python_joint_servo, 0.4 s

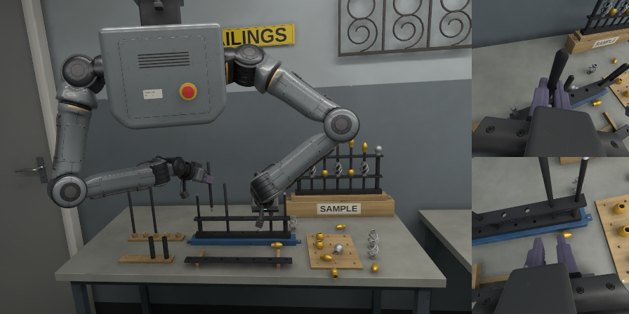R joints -45 48 -54 117 66 -20 33, 142 -304 937, 70 -18 -70, -25 -97 0, 22. L joints -16 18 -60 117 21 -32 -8, 289 -103 1045, 63 -60 -50, -69 -72 0, 11. Torso joints 638. Base. Camera -1088 -66 1468, 97 -11 -24, -12 -99 -6
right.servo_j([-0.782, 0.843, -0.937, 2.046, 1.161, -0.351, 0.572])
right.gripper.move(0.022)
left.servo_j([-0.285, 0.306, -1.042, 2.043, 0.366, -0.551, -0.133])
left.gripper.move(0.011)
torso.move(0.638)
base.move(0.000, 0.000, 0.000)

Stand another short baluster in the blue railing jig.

right.servo_j([-0.781, 0.844, -0.937, 2.046, 1.159, -0.351, 0.573])
left.servo_j([-0.242, 0.293, -1.018, 1.990, 0.306, -0.545, -0.079])
left.gripper.move(0.000)
